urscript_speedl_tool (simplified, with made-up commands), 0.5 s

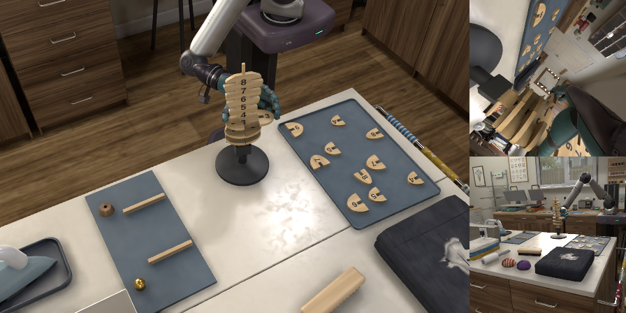R 56 885 902, 21 2 -98, 97 9 21, 96, tips 15 -21 119, 21 114 120, 4 114 121, -12 110 120, -28 107 100. Base. Camera 1950, 1 75 66, 100 -1 0

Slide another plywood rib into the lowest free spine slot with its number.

speedl(in_tool([-0.001, -0.001, 0.001, -0.02, 0.01, 0.01]), a=5)
rq_move(15)
set_thumb([0.001, 0.034, 0.008])
set_index([-0.001, -0.023, 0.008])
set_middle([0.000, -0.012, 0.004])
set_ring([0.000, -0.004, 0.002])
set_little([0.000, -0.002, 0.002])
set_base([0.000, 0.000, 0.000])
